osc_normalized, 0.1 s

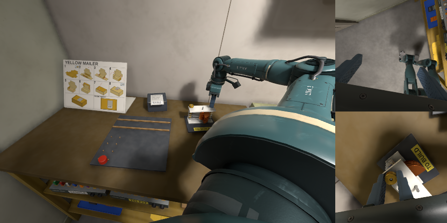R 300 -652 116, 0 0 -100, -31 95 0, 22. L 402 421 359, 0 0 -100, 0 -100 0, 110. Base. Head -48 37. Camera 87 -64 500, 53 -59 -60, -74 -67 0

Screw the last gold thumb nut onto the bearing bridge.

[0.000, 0.000, 0.000, 0.000, 0.000, 0.173, 0.32, 0.000, 0.000, 0.000, 0.000, 0.000, 0.000, -1.00, 0.000, 0.000, 0.000, 0.000, 0.000]
